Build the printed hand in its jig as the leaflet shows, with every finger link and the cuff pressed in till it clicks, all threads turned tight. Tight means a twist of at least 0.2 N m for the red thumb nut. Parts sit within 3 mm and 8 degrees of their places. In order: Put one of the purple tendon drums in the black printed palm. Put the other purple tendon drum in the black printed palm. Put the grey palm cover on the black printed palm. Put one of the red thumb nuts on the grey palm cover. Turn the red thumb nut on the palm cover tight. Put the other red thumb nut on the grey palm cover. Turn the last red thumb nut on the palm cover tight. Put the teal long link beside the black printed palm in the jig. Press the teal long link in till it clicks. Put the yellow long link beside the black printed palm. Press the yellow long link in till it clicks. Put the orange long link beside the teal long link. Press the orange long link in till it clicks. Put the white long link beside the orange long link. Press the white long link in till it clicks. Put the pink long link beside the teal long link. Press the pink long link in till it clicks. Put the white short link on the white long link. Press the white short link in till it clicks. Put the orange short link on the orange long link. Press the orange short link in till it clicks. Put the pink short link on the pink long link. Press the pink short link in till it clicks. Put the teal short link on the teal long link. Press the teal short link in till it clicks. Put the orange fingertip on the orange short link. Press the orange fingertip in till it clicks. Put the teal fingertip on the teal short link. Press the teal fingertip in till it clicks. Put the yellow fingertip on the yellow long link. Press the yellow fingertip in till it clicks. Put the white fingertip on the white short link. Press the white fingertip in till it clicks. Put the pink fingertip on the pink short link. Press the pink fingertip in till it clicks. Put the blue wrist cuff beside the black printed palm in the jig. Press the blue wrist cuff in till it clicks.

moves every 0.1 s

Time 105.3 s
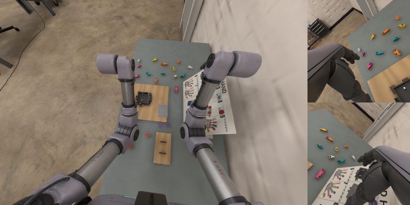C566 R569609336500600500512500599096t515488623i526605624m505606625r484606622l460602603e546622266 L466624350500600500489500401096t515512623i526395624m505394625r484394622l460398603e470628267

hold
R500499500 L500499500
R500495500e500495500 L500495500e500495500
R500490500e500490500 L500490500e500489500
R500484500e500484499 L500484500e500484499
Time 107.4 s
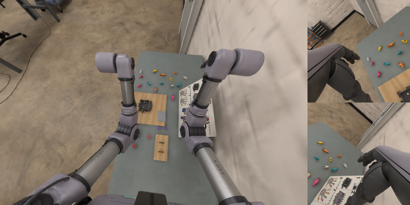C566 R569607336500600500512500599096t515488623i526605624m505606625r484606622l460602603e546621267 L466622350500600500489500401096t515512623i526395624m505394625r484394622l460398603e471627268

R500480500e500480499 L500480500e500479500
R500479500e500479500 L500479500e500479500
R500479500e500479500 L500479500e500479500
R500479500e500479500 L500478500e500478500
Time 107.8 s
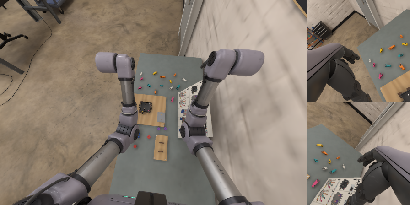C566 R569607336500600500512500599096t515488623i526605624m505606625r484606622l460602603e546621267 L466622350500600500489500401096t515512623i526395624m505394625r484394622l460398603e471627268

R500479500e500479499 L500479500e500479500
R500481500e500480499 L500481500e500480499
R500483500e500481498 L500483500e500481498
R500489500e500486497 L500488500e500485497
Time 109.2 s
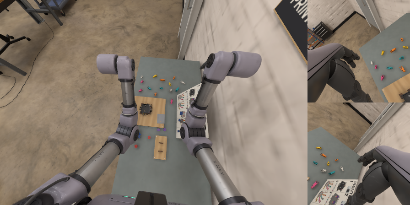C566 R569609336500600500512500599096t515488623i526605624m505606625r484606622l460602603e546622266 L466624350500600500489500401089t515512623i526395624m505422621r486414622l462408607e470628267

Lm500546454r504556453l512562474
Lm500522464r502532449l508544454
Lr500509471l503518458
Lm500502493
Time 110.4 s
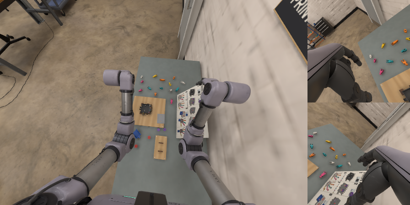C566 R569629320500600501501499600096t515488623i526605624m505606625r484606622l460602603e546637249 L460648350500600499494499400043t515495624i524418626m505456574r489460566l473463560e464637258

R501544464499494500500 L487553497501496500500t500489500i499511500
R501544464499494500500 L487553494500497500500t500489500i500505500
R500543465500494501500 L486551492500497500500t500490500i500505500
R500542466500494501500 L486550489501496500500t500498500i500504499
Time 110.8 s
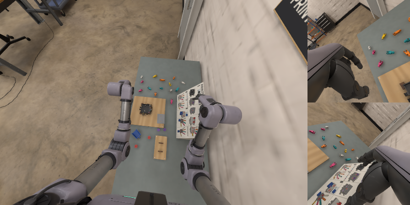C566 R569648305500600501492499600096t515488623i526605624m505606625r484606622l460602603e549648226 L454670348500600499499499400026t515482624i523426626m505456574r489460566l473463560e458643248

R500538469500494500500 L486550484501496500500t501487498i499518496m500500498r500500498l500499498
R500528477500495500500 L487548482501497501500t500501500i500501500m500500501r500499500l500499500
R500519484 L486548481500497501500t499499500m500500501r500500501
R501511491499499500500 L486548479500497500500t499502501m500500501r500500501l500500501
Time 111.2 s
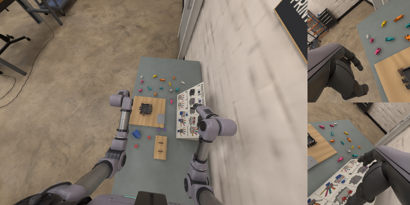C566 R569658295500600500486500599096t515488623i526605624m505606625r484606622l460602603e552651208 L449690340500600499503499400022t515480624i523430625m505456574r489460566l473462559e452648237

L486547479501497500500
L486545479501497500500
R500500500 L489539482500497500500
L491530486
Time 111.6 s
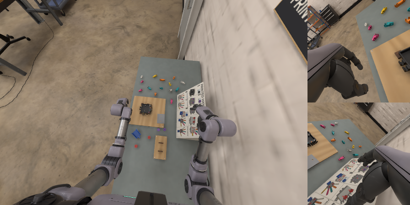C566 R569659295500600500486500599096t515488623i526605624m505606625r484606622l460602603e552652207 L443708332500600500508500400021t515479624i523429625m505456574r489460566l473462560e448650228

L494521491500499500500
L497512494
L499505498
hold
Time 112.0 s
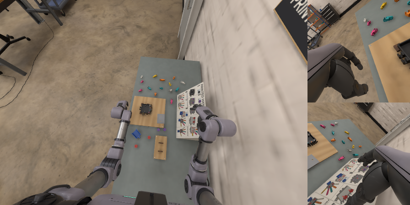C566 R569659295500600500486500599096t515488623i526605624m505606625r484606622l460602603e552652207 L442713330500600500508500400021t515479624i523429625m505456574r489460566l473462560e446651226

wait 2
B500501499
B498502495
B496505488
B494509480
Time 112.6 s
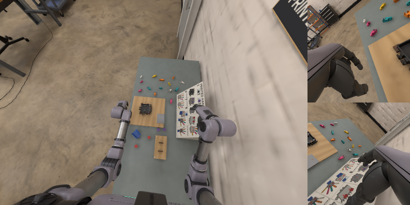C566 R569659295500600500486500599096t515488623i526605624m505606625r484606622l460602603e552652207 L442713330500600500508500400021t515479624i523429625m505456574r489460566l473462560e446651226

B493513473
B491515467
B489518460
B487521453
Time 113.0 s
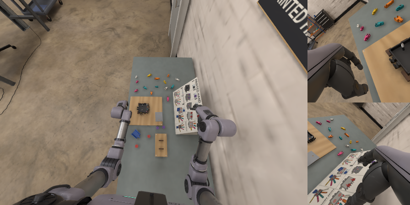C566 R569659295500600500486500599096t515488623i526605624m505606625r484606622l460602603e552652207 L442713330500600500508500400021t515479624i523429625m505456574r489460566l473462560e446651226

B485524447
B484526443
B483529437
B482532432
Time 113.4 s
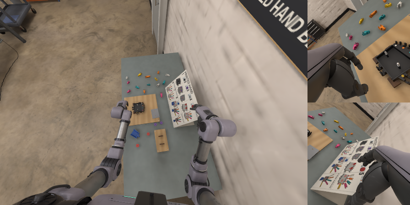C566 R569659295500600500486500599096t515488623i526605624m505606625r484606622l460602603e552652207 L442713330500600500508500400021t515479624i523429625m505456574r489460566l473462560e446651226

B481534428
B480535425
B479537421
B478538418
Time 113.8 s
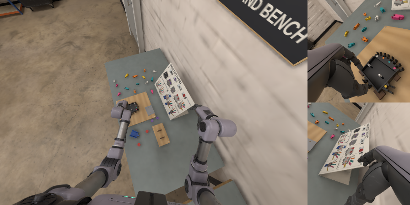C566 R569659295500600500486500599096t515488623i526605624m505606625r484606622l460602603e552652207 L442713330500600500508500400021t515479624i523429625m505456574r489460566l473462560e446651226

B478539415
B478540414
B478540414
B477541412
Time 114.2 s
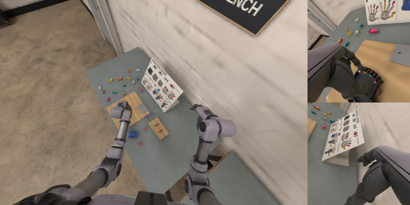C566 R569659295500600500486500599096t515488623i526605624m505606625r484606622l460602603e552652206 L442713330500600500508500400021t515479624i523429625m505456574r489460566l473462560e447651226

B477540413
B477541413
B478540415
B478540416
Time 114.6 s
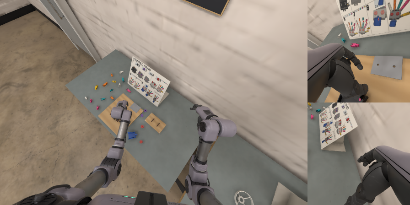C566 R569659295500600500486500599096t515488623i526605624m505606625r484606622l460602603e551652204 L442713330500600500508500400021t515479624i523429625m505456574r489460566l473462560e445651227

B479538417
B480536422
B480535425
B481533430
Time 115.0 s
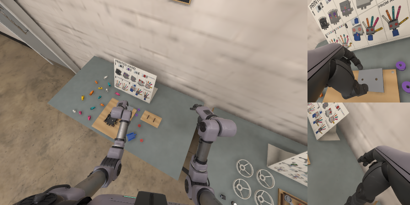C566 R569659295500600500486500599096t515488623i526605624m505606625r484606622l460602603e552652206 L442713330500600500508500400021t515479624i523429625m505456574r489460566l473462560e447651226

B482530434
B483528438
B484526443
B486523449
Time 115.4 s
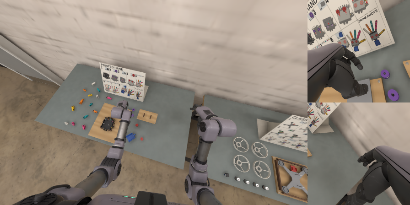C566 R569659295500600500486500599096t515488623i526605624m505606625r484606622l460602603e552652207 L442713330500600500508500400021t515479624i523429625m505456574r489460566l473462560e447651226

B488520455
B489518462
B491515469
B493511475
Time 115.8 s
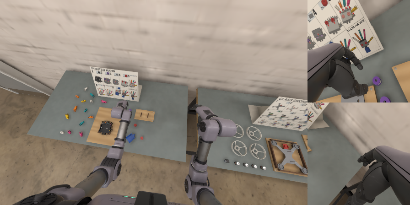C566 R569659295500600500486500599096t515488623i526605624m505606625r484606622l460602603e552652206 L442713330500600500508500400021t515479624i523429625m505456574r489460566l473462560e446651227

B495508482
B497505488
hold
hold
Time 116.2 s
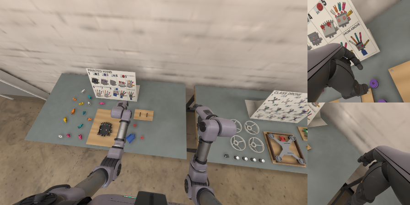C566 R569659295500600500486500599096t515488623i526605624m505606625r484606622l460602603e552652207 L442713330500600500508500400021t515479624i523429625m505456574r489460566l473462560e446651226

hold
hold
R503500494500491500500 L499507500
R508501488500481500500 L500516500
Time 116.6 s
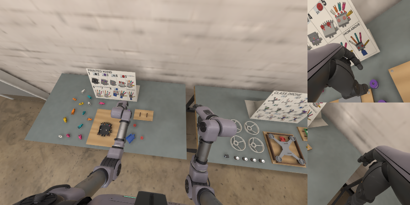C566 R569659294500600500481500598096t515488623i526605624m505606625r484606622l460602603e556652205 L442714330500600500508500400021t515479624i523429625m505456574r489460566l473462560e446651227

R513501481500472500500 L501525499
R514501477500465500500 L500530500
R515501473500459501500 L499530500
R516501471500457502500 L499525500t500499500
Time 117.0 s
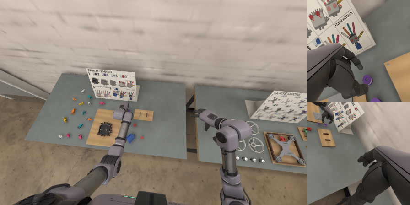C566 R575660285502600500437501578096t515488623i526605624m505606625r484606622l460602603e595641193 L442725330500600499508499400021t515479624i523429625m505456574r489460566l473462560e446650230

R516501472499460502500 L499518500t500495500i500503500
R514501476499464502500 L499511500t500494500i499504500
R510500483500473502500 L499505501i499504500
R507500488500481501500 Lt500495500i499504500
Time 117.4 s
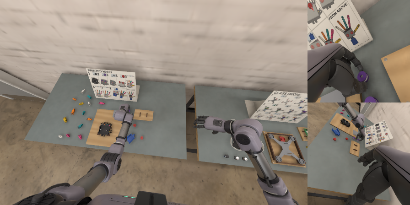C566 R580660275500600500407500537096t515488623i526605624m505606625r484606622l460602603e621619190 L441731330500600500508500400014t515473624i522432625m505456574r489460566l473462560e446650233

R504500493500490501500 Lt500496500i500504500
Lt500496500i499505500
Lt500496500i500505500
Lt500498500i500503500
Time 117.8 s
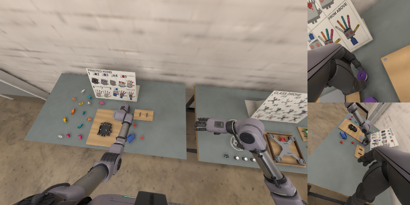C566 R581660274500600500404500529096t515488623i526605624m505606625r484606622l460602603e623616191 L442731330500600500508500400009t515470625i522436626m505456574r489460566l473462560e446650233

Lt501495498i500504498m500500499
Lt501489497i499509497m500500497r500500497l500500497
L500493500t502485495i499513495
L500483500t501487496m500500497r500500497
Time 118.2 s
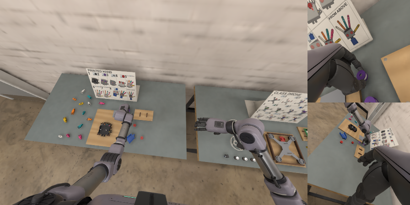C566 R581660274500600500404499529096t515488623i526605624m505606625r484606622l460602603e623616191 L441730330500600500508500400006t514467624i522438625m505456572r489460564l473462557e446650232

L497472498i499513496m500500497r500500497l500500498
L493465494t503488497m500500497r500500497l500500498
L483468486m500500497l500500498
L471481477m500500497r500500497l500500498
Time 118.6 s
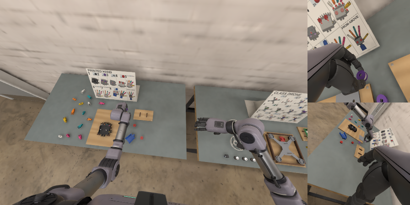C566 R581660274500600500404499529096t515488623i526605624m505606625r484606622l460602603e623616191 L438717327500600500508500400005t514467624i522438625m505456568r489460561l473462555e443651224

L463493470
L458497466t503488496m500500497r500499497l500499498
L458499466
L457500466
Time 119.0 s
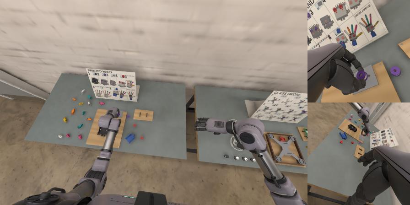C566 R581660274499600500404499529096t515488623i526605624m505606625r484606622l460602603e623616191 L421715314500600500508500400005t514467624i522438625m505456565r488459557l473461553e427650211

L457500466500499500500m500499498r500499499l500499498
L457499466
L457500465
L456500465r500499499l500499499
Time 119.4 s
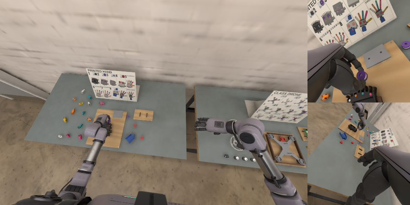C566 R581660274499600500404499529096t515488623i526605624m505606625r484606622l460602603e623616191 L403715300500600500509500400006t514467624i522438625m505455563r488458556l472460551e408643198

L459501467
L462503470
L471507476
L483510486
